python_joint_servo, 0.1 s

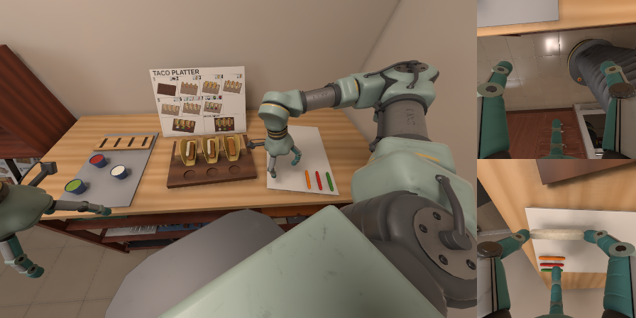R joints 103 64 -113 130 -128 112 -89, 336 -351 85, -14 -21 -97, 46 -88 12, 88, tips 0 -54 147, 47 29 147, -40 23 146. L joints 100 58 -90 128 -118 114 -57, 380 260 169, 0 0 -100, 0 -100 0, 142, tips 0 82 147, 71 -41 147, -71 -41 147. Torso joints 374. Base. Head -29 50. Camera 92 -38 554, 56 -31 -77, -48 -88 0
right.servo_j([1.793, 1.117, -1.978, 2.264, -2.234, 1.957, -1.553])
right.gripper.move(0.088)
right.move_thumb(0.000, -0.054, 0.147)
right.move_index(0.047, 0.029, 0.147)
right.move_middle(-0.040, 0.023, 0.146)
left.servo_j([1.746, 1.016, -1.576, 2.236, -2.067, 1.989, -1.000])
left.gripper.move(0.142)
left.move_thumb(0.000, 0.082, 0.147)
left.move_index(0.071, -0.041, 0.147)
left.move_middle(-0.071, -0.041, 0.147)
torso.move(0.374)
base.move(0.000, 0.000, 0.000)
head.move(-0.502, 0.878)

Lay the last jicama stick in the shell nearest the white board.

right.servo_j([1.853, 0.991, -1.950, 2.124, -2.165, 2.003, -1.668])
right.gripper.move(0.072)
right.move_thumb(0.000, -0.051, 0.147)
right.move_index(0.043, 0.024, 0.146)
left.servo_j([1.745, 1.015, -1.577, 2.234, -2.068, 1.989, -1.001])
